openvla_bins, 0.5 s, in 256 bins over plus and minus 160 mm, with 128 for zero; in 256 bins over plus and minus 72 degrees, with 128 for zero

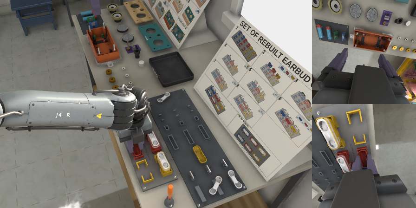R -63 126 896, 0 65 76, -93 27 -24, 21. L -241 -382 1141, 0 66 75, 36 70 -61, 94. Base. Camera 1552, 0 -66 -75

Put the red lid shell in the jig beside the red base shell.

128 130 129 128 128 128 98 128 128 128 128 128 128 255 128 128 128
